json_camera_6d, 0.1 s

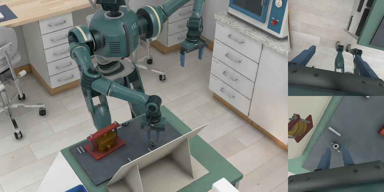R 43 201 1786, 0 80 60, -99 -8 11, 30. L 248 -186 1993, 1 80 60, -82 35 -45, 110. Base. Camera 1297, -1 -80 -61
{"right": {"position": [0.043, 0.201, 1.786], "rotation": [-0.138, 0.594, -0.793, -0.990, -0.083, 0.110], "gripper": 0.030}, "left": {"position": [0.248, -0.186, 1.993], "rotation": [0.567, 0.494, -0.659, -0.823, 0.349, -0.448], "gripper": 0.110}, "base": [0.000, 0.000, 0.000]}

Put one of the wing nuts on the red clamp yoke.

{"right": {"position": [0.043, 0.203, 1.788], "rotation": [-0.138, 0.594, -0.793, -0.990, -0.083, 0.110], "gripper": 0.030}, "left": {"position": [0.248, -0.186, 1.993], "rotation": [0.568, 0.494, -0.659, -0.823, 0.349, -0.448], "gripper": 0.110}, "base": [0.000, 0.000, 0.000]}
